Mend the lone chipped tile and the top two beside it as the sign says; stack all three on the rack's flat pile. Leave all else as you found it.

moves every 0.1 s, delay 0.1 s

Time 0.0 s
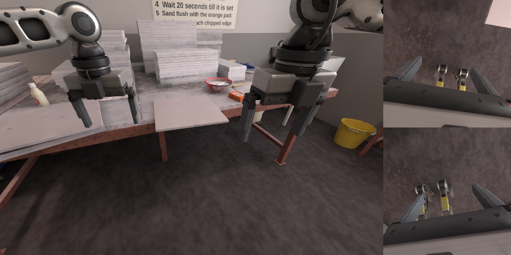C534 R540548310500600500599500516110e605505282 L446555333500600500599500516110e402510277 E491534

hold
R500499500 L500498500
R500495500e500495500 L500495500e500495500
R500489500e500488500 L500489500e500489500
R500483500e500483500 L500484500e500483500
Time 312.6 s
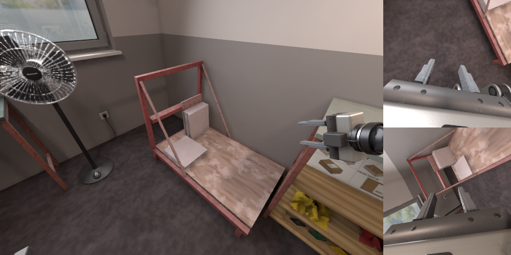C538 R585574338474555579517584448050e590598251 L419639270493587549599500514055e449600180 E482537

B423500497
B424501497
B424501497
B424500496
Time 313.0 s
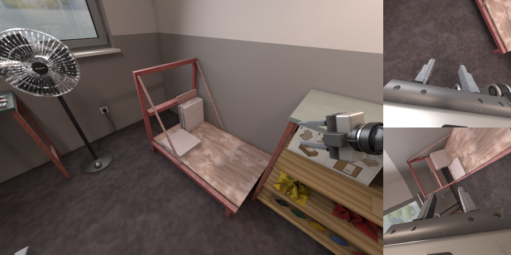C538 R585574338474555579517584448050e590598251 L419639270493587550599500514055e449600180 E482537

B425500496
B426500497
B427500497
B428500497
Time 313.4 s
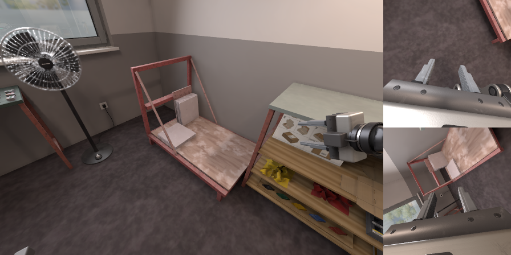C538 R585574338474555579517584448050e590598251 L419639270493587549599500514055e449600180 E482537

B430500497
B432500497
B434500497
B436501498
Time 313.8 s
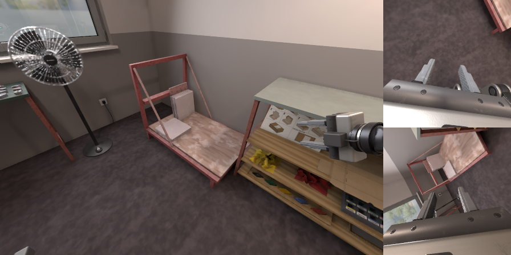C538 R585574338474555579517584448050e590598251 L419639270493587549599500514055e449600180 E482537

B438501498
B440500497
B443500497
B446500498
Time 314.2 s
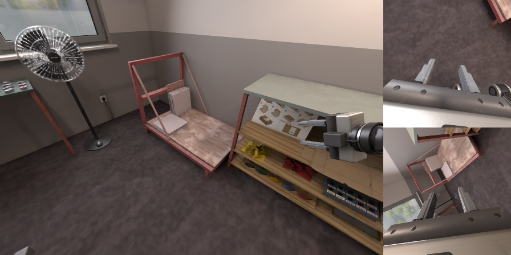C538 R585574338474555579517584448050e590598250 L419639270493587550599500514055e449600179 E482537

B449500498
B452500498
B455500498
B459500498
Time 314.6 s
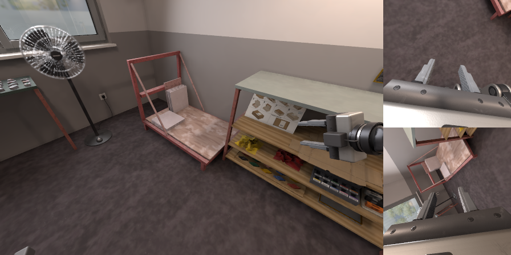C538 R585574338474555579517584448050e591598250 L419639270493587550599500514055e449600179 E482537

B463500498
B466500499
B469500499
B473500499
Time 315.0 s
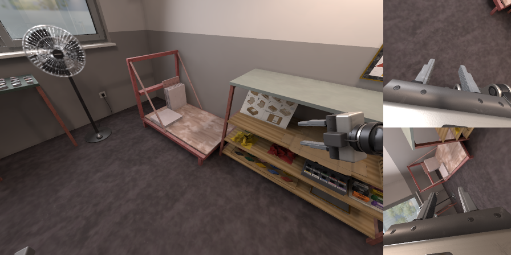C538 R585574338474555579517584448050e591598249 L419639270493587549599500514055e450600178 E482537

B478500499
B482500499
B485500499
B489500500
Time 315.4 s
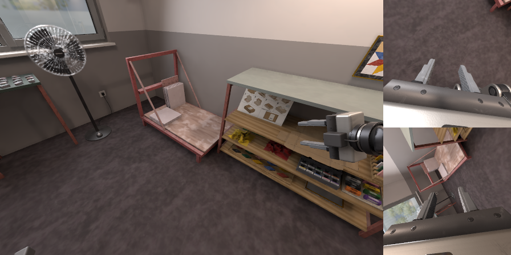C538 R585574338474555579517584448050e591598248 L419639270493587549599500514055e450600177 E482537

B493500500
hold
B497500502
B492500507
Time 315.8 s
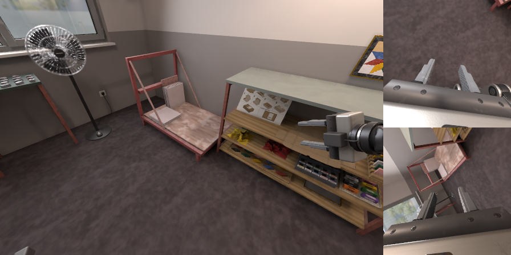C538 R585574338474555579517584448050e592598247 L419639270493587549599500514055e450600177 E482537

B486500512
B479500516
B474499521
B468499525
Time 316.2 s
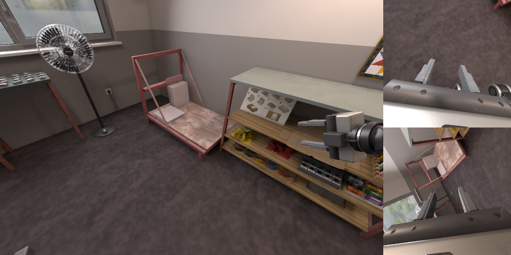C538 R585574338474555579517583448050e591598248 L419639270493587549599500514055e449600178 E482537

R499500500 B463499530
B458499534
B453499538
B448498541
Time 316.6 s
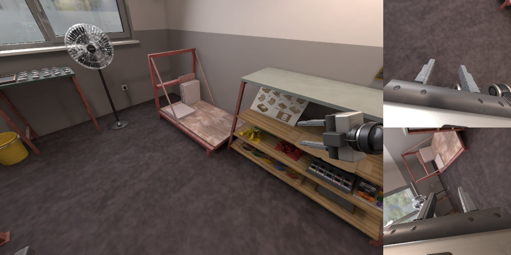C538 R584574338474555579517584448050e591598248 L419639270493587549599500514055e449600180 E482537

L500500499 B444498545
B441497548
R500500500 B438497550
B434497553
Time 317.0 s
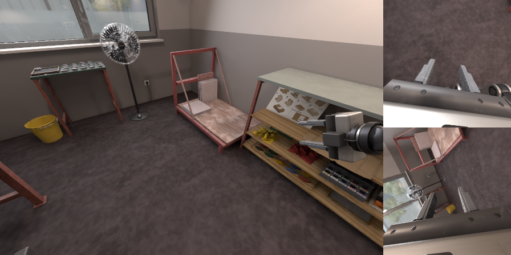C538 R584574338474555579517584448050e591598249 L419639270493587549599500514055e448600180 E482537

B431497555
B429496557
B428496558
B427496559
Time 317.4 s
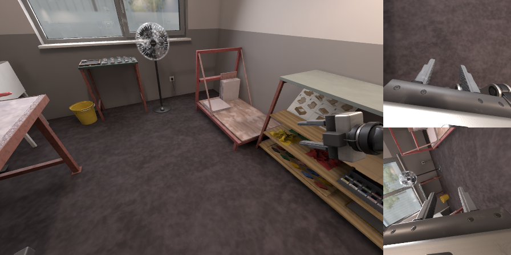C538 R584574338474555579517584448050e591598249 L419639270493587550599500514055e448600181 E482537

B426496560
R500500500 B426496560
B426496560
B427496559
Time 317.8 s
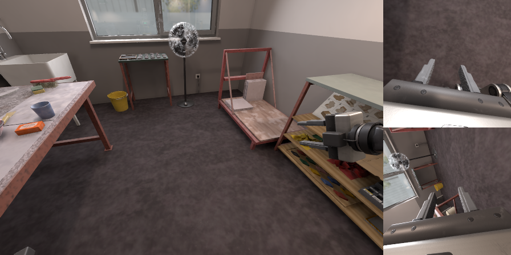C538 R584574338474555579517584448050e591598249 L419639270493587550599500514055e448600181 E482537

B428496558
B429496557
B431496555
B434497553
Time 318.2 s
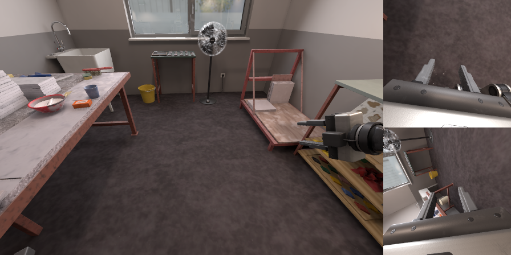C538 R584574338474555579517584448050e591598249 L419639270493587550599500514055e448600181 E482537

B438497551
B441497548
B445497545
B449498541
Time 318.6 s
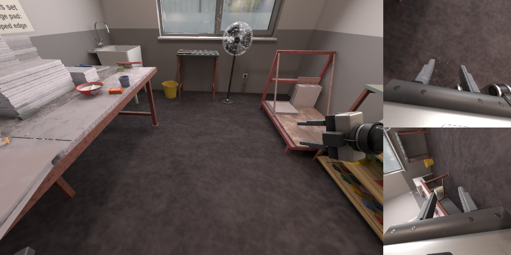C538 R584574338474555579517584448050e591598249 L419639270493587550599500514055e448600180 E482537

B453499538
B458499534
B463499530
L500500501 B468499525
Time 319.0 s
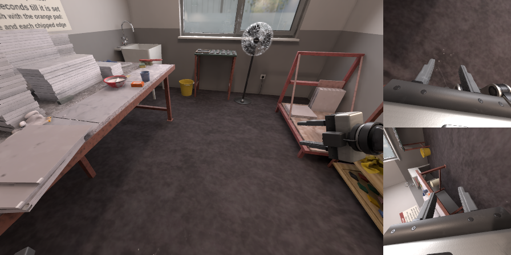C538 R584574339474555579517584448050e591598249 L419639270493586550599500514055e449600179 E482537

R501500500 B474500521
B480500516
B486500512
B492500507
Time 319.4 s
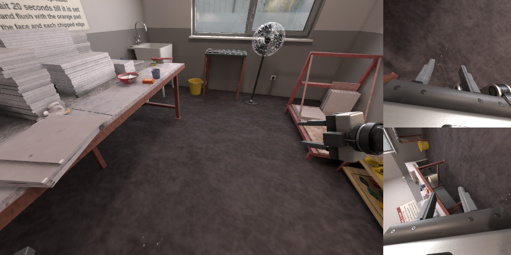C538 R585574338474555579517584448050e591598248 L419639270493587550599500514055e450600177 E482537

B497500504
B503500507
B508500516
B513500527
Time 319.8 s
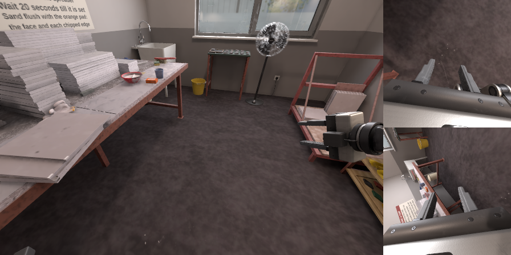C538 R584574338474555579517584448050e592598247 L419639270493587550599500514055e450600176 E482537

B518501537
B522501546
R499500501 B526501555
R499500501 B530501562
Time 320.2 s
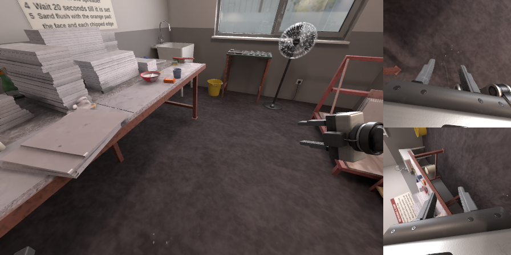C538 R585574338474555579517584448050e593598244 L419639270493587549599500514055e450600176 E482537

B533502568
B535503573
L499500499 B536503578
R499500500 B538503580
